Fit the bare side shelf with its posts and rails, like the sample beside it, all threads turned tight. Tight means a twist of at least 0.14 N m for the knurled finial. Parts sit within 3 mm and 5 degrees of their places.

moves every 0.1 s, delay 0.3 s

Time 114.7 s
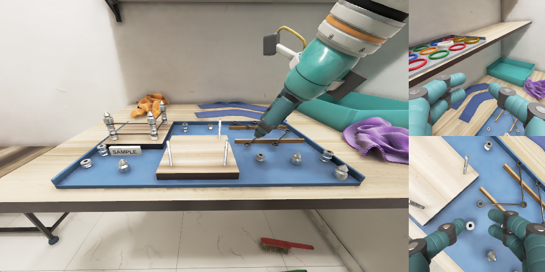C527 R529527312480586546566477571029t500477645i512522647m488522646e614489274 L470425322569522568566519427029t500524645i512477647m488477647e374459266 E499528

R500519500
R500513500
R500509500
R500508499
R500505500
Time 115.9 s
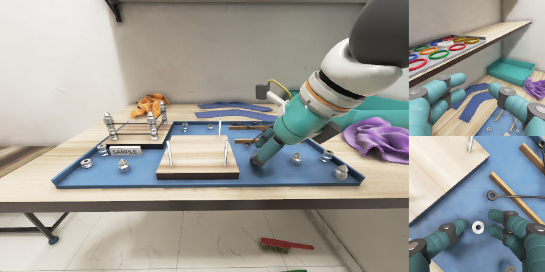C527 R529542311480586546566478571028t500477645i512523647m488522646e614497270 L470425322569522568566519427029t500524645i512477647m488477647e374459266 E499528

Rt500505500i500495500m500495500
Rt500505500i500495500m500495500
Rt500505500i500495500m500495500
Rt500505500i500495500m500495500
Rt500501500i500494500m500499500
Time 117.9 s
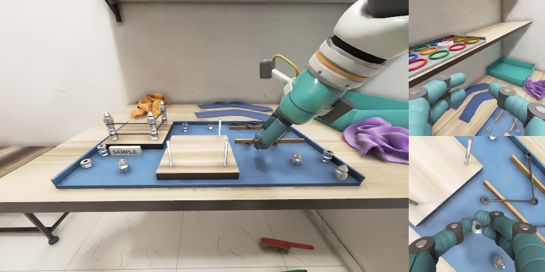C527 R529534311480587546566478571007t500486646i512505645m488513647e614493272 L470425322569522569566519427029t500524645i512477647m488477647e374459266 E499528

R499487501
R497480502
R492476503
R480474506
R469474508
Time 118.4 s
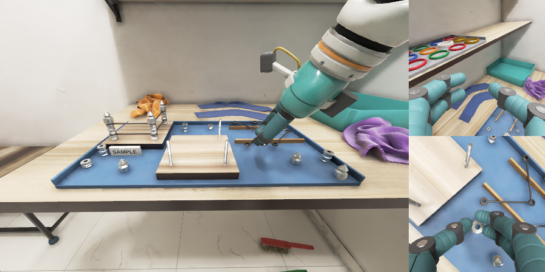C527 R529531311480586546566478571007t500486646i512506645m488513647e614492273 L470425322569522568566519427029t500524645i512477647m488477647e374459266 E499528

R462480497
R462487484
R472493474e469499518
R483498472e482492512
R492505481500500501500e492495506
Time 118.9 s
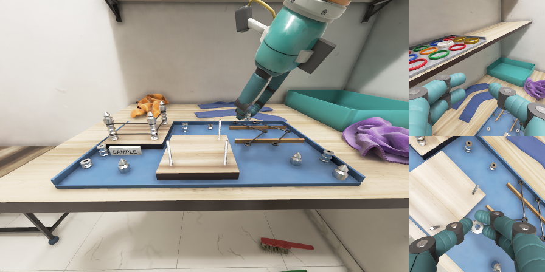C527 R517518313480587546566477571007t500486646i512506645m488513647e600488285 L470425322569522569566519427029t500524645i512477647m488477647e374459266 E499528

R497510490
R499510496
R500507499
R500505500
hold
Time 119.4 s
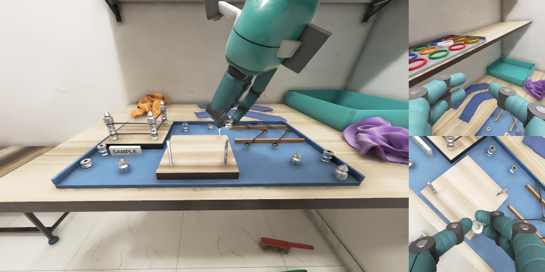C527 R508518302480586546567478571007t500486646i512506645m488513647e591487291 L470425322569523568566519427029t500524645i512477647m488477647e374459266 E499528

hold
hold
R501502501
R502505502
R502507501
R501506500
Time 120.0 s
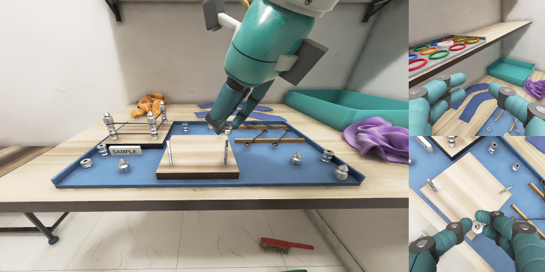C527 R508520302479586546566478571007t500486646i512506645m488513647e591488291 L470425322569522569566519427029t500524645i512477647m488477647e374459266 E499528

R500505500
R500505500
R500506500
R500506500
hold
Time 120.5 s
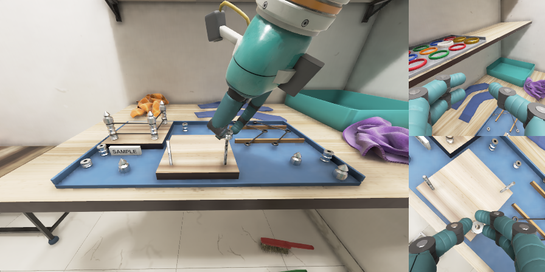C527 R509523302479586546566478571007t500486646i512506645m488513647e592490290 L470425322569522568566519427029t500524645i512477647m488477647e374459266 E499528

hold
hold
R500507500
R500515500
R500518500
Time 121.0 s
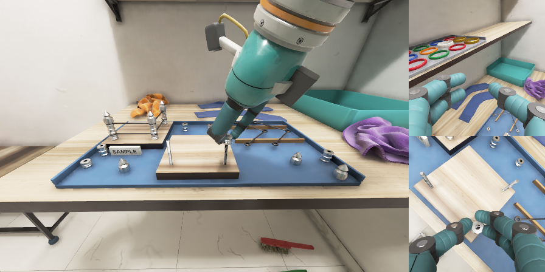C527 R509525302479586546566478571007t500486646i512506645m488513647e592491289 L470425322569522568566519427029t500524645i512477647m488477647e374459266 E499528

R500517500
R500516500
R500515500
R501512500
R501508500
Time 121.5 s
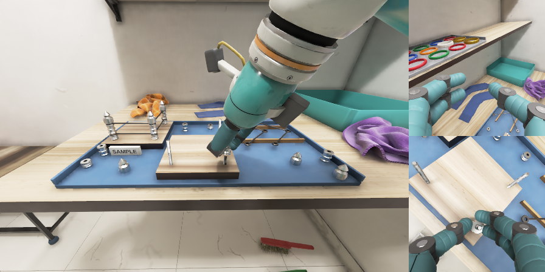C527 R509532302479586546567478571007t500486646i512506645m488513647e593495287 L470425322569522568566519427029t500524645i512477647m488477647e374459266 E499528

hold
R500501500500500499500
hold
hold
R500500500m500496499
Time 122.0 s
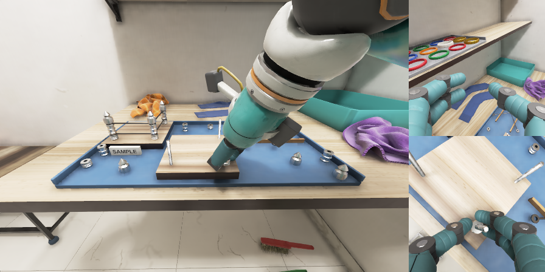C527 R509538302479586546567478571007t500486646i512506645m488513647e594498285 L470425322569522568566519427029t500524645i512477647m488477647e374459266 E499528

R500499500t500501500m500499500
Rt500499500i500501500m500501500
Rt500498500i500503500m500502500
Rt500496500i500504500m500503500
R500499500t500495499i500505500m500504499
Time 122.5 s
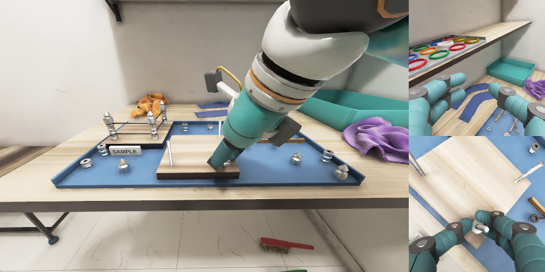C527 R509537302480587546566478571007t500486646i512506645m488514647e594498286 L470425322569522568566519427029t500524645i512477647m488477647e374459266 E499528

R500493500t500491500i500513501m500508500
R500486500t500494499i500513501m500506499
R500479500
R500474501
R497468509
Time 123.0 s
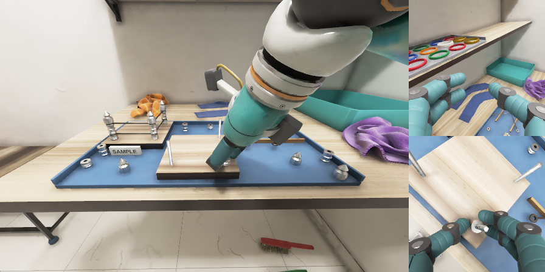C527 R509536302480587546566478571018t500480646i512512646m488518647e594497286 L470425322569522568566519427029t500524645i512477647m488477647e374459266 E499528

R495466518
R492475533
R490486546
R489493552
R490496553
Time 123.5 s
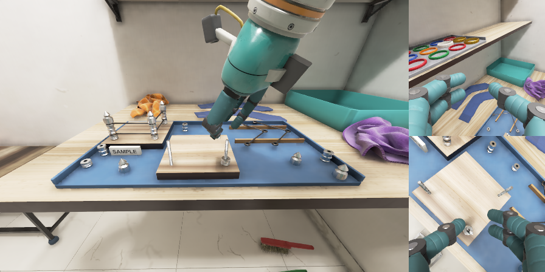C527 R508521306480587546566477571029t500476645i512522646m488523646e591488291 L470425322569522569566519427029t500524645i512477647m488477647e374459266 E499528

R493499553
R496501553
R500504550
R503509544
R504516531
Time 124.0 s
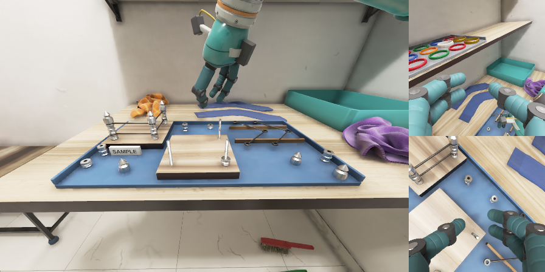C527 R503517334480587545566478571029t500476645i512522646m488523646e586482295 L470425322569522569566519427029t500524645i512477647m488477647e374459266 E499528

R503520517
R502518507
R501512502
R501507499
hold
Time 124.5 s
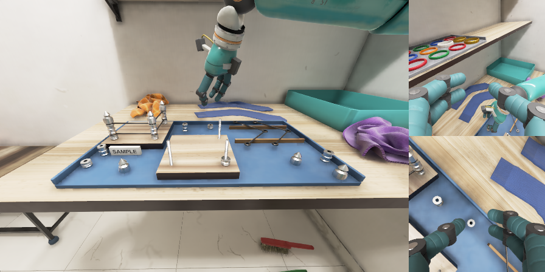C527 R503523354480587546566478571029t500476645i512522646m488523646e582483296 L470425322569522569566519427029t500524645i512477647m488477647e374459266 E499528

R500500500
hold
R500502500
R499512501
R499524501
R499527501
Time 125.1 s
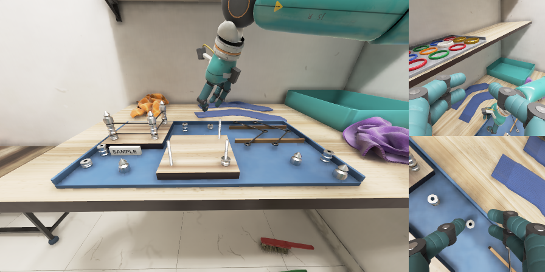C527 R504526354480586546566477571029t500476645i512522646m488523646e582485295 L470425322569522569566519427029t500524645i512477647m488477647e374459266 E499528

R499525500
R499518500
R500514500
R500510500
R500508500
